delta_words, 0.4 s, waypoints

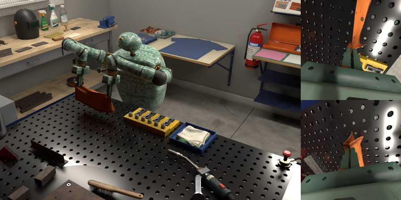R -449 855 1828, -15 96 -22, 54 27 80, 2. L -241 856 1688, -15 96 -22, 54 26 80, 5. Base. Camera 1026, 0 47 88, 100 -1 0

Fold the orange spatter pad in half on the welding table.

R left 27 up 5 near 38 tipnear 6 tipleft 5 close 2 L left 26 up 6 near 39 tipnear 7 tipleft 4 open 2 B500500500
